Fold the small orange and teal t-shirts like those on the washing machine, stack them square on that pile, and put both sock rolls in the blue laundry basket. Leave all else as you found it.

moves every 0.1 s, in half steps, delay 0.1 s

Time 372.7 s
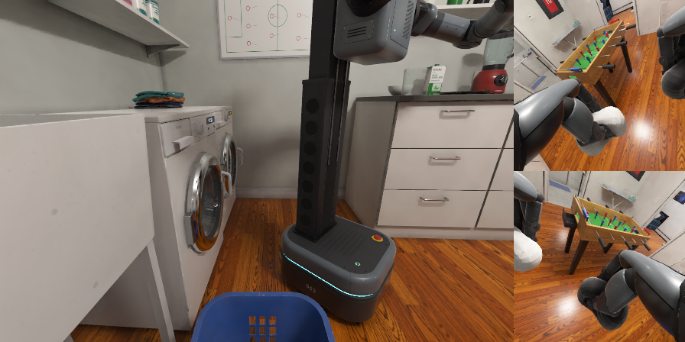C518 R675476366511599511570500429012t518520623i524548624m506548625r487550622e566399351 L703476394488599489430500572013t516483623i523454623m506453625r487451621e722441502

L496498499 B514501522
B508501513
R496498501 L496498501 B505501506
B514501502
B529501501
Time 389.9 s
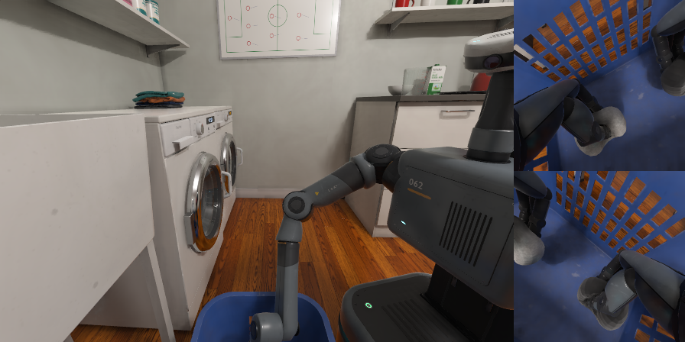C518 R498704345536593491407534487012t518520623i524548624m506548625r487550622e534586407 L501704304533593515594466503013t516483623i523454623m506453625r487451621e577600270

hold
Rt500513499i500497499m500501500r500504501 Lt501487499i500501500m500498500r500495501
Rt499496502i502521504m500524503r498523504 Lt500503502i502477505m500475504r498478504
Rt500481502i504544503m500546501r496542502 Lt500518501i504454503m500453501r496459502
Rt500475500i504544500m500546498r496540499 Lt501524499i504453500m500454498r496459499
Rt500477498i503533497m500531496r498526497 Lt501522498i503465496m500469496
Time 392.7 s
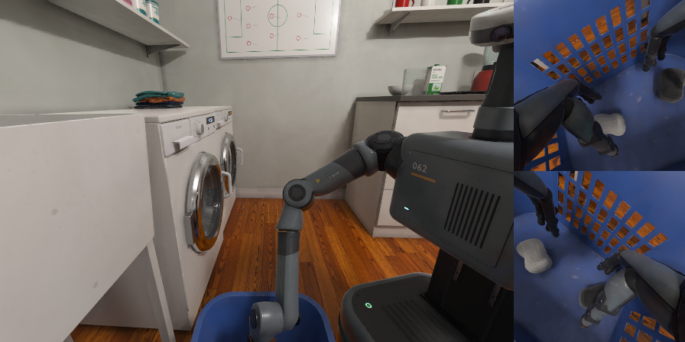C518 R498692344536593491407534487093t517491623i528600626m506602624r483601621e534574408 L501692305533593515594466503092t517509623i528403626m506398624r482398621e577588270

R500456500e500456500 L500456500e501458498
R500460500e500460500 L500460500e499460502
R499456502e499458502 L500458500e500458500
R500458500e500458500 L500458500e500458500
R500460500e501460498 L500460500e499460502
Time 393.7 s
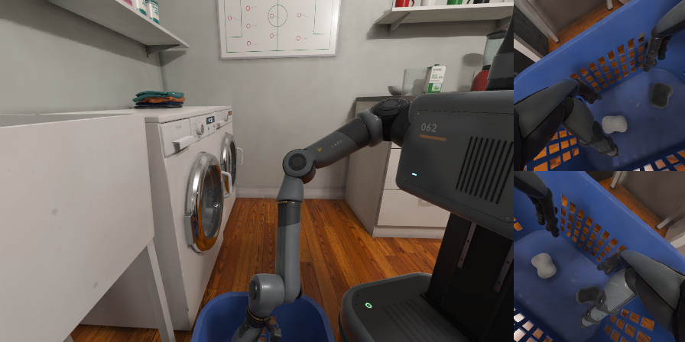C518 R498669345536593491407534487093t517491623i528600626m506602624r483601621e534551408 L501669304533593515594466503092t517509623i528403626m506398624r482398621e578565269

R500460500e500460500 L500460500e500460500
R500462500e501462498 L500460500e499460502
R500458500e500458500 L499456502e500458500
R500458500e500458500 L500458500e500458500
R500458500e500458500 L500460500e500460500
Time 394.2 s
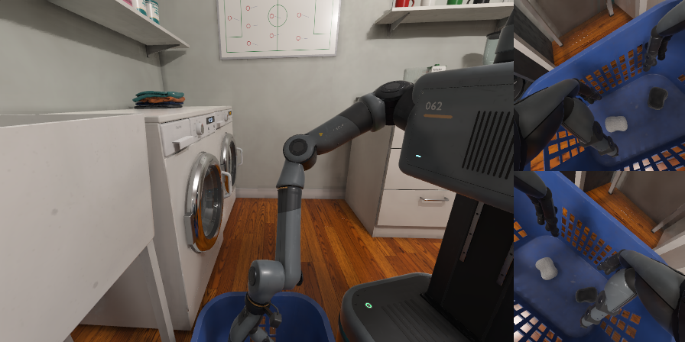C518 R498658344536593491407535487093t517491623i528600626m506602624r483601621e534540408 L501657305533593515594466503092t517509623i528403626m506398624r482398621e578554269

R500460500e500460500 L500462500e500460500
R500460500e500460500 L500460500e500460500
R500460500e500460500 L500460500e500460500
R500460500e500462500 L500460500e500460500
R500462500e500462500 L500462500e500462500
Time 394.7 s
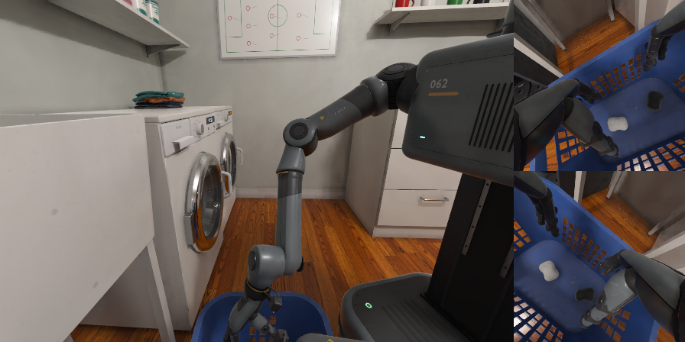C518 R498646344536593491407534487093t517491623i528600626m506602624r483601621e533528408 L501646304533593515594466503092t517509623i528403626m506398624r482398621e578543269

R500462500e500462500 L500460500e500462500
R500458500e500460500 L500458500e501460498
R500458500e500458500 L500460500e500460500
R500462500e501462498 L500462500e499462502
R500462500e501462498 L502460501e500460500
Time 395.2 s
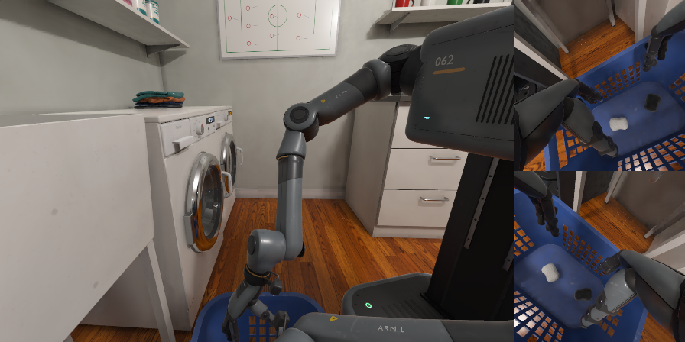C518 R497636345536593491407534487093t517491623i528600626m506602624r483601621e533518408 L501636304533593515594466503092t517509623i528403626m506398624r482398621e578532269

R500460500e500460500 L502460501e500458500
R500458500e500458500 L500460500e499458502
R500458500e500458500 L500458500e500460500
R500460500e500460500 L500458500e500460500
R500460500e500460500 L500460500e500460500
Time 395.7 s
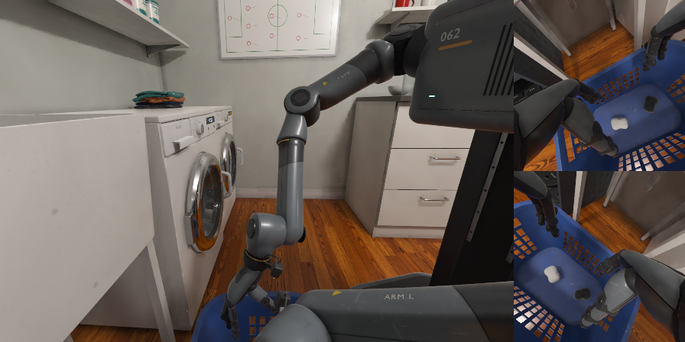C518 R498625344536593491407535487093t517491623i528600626m506602624r483601621e534507408 L501625305533593515594466503092t517509623i528403626m506398624r482398621e578521269

R502460501e500460500 L500460500e499460502
R500458500e500458500 L500458500e500458500
R500460500e500460500 L500460500e499458502
R500460500e500460500 L500460500e500460500
R500462500e500460500 L500460500e499460502
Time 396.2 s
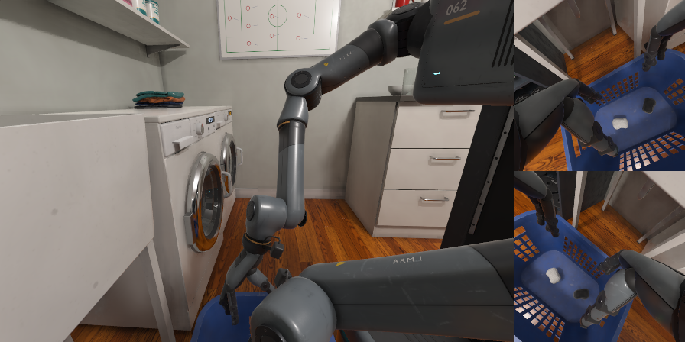C518 R498614344536593491407534487093t517491623i528600626m506602624r483601621e534496408 L501614304533593515594466503092t517509623i528403626m506398624r482398621e578510269

R500464500e503464497 L500464500e498462506
R500472500e505470493 L500472500e499466510
R500480500e504478495 L500480500e498476506
R502488501e500486500 L500488500e499486502
R500492500e499492502 L500492500e501492498
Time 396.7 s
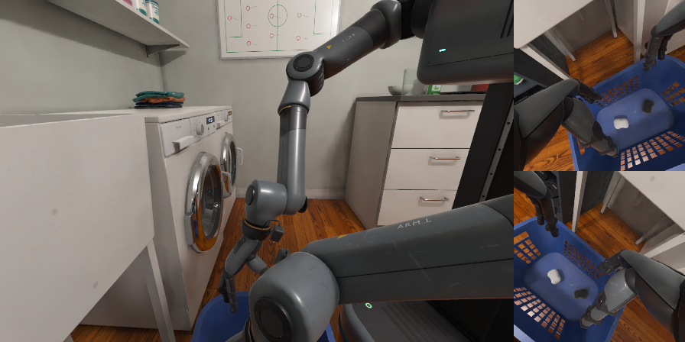C518 R497605345536593491407535487093t517491623i528600626m506602624r483601621e534487407 L501605304533593515594466503092t517509623i528403626m506398624r482398621e577501270

R500496500e499496502
hold
hold
hold
hold
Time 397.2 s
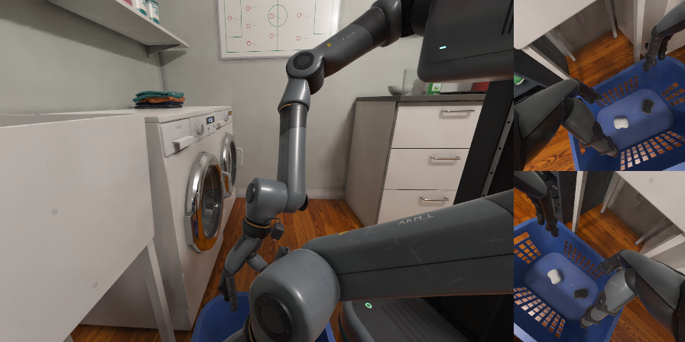C518 R498604345536593491407534487093t517491623i528600626m506602624r483601621e534486407 L501604304533593515594466503092t517509623i528403626m506398624r482398621e577500270

hold
hold
hold
hold
hold
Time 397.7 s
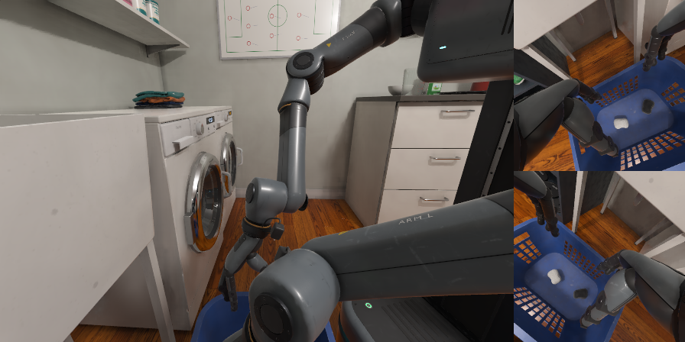C518 R498604345536593491407535487093t517491623i528600626m506602624r483601621e534486407 L501604304533593515594466503092t517509623i528403626m506398624r482398621e577500270

done
